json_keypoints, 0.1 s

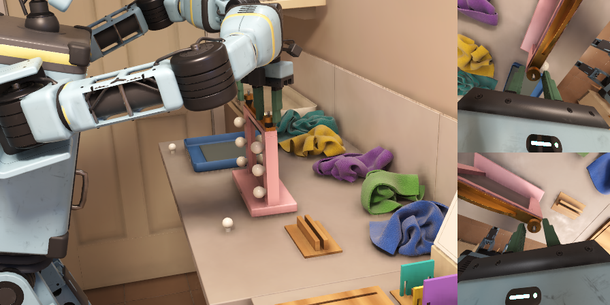R 511 -123 236, 0 0 -100, 60 -80 0, 35. L 521 93 235, 1 0 -100, -98 -20 0, 35. Base. Camera 186 -1296 586, 18 92 -33, 97 -21 -6
{"right": {"points": [510.8, -122.4, 356.1, 494.6, -100.6, 236.0, 527.6, -144.5, 236.2]}, "left": {"points": [520.3, 93.2, 354.7, 493.7, 87.2, 234.6, 548.1, 98.2, 234.8]}, "base": [0.0, 0.0, 0.000]}

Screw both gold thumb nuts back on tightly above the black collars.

{"right": {"points": [511.0, -122.2, 355.4, 504.8, -114.6, 235.3, 517.5, -130.0, 235.4]}, "left": {"points": [520.2, 93.2, 354.7, 511.0, 90.2, 234.6, 530.9, 95.2, 234.7]}, "base": [-0.1, 0.0, 0.000]}
